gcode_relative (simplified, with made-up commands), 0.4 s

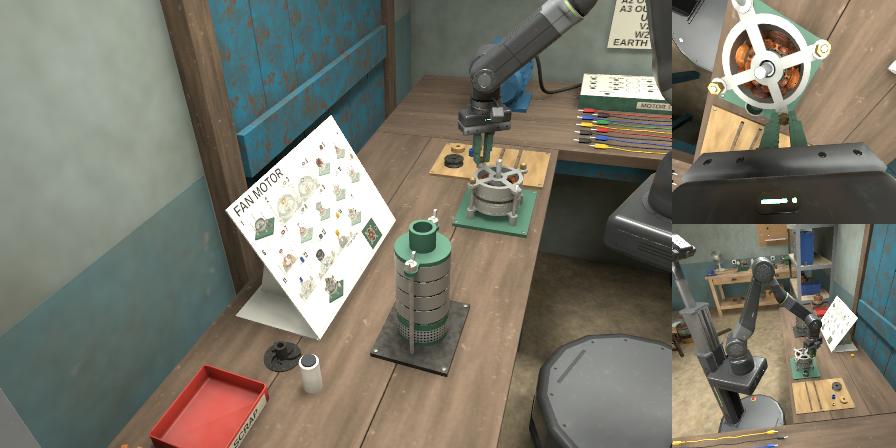R 470 150 124, 0 0 -100, 59 81 0, 13. Base. Camera -145 1156 726, 63 -54 -56, -69 -72 -9

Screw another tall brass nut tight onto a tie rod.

G91 G1 X-0.3 Y1.0 Z0.0 A0.0 B0.0 C-46.9 S0.0
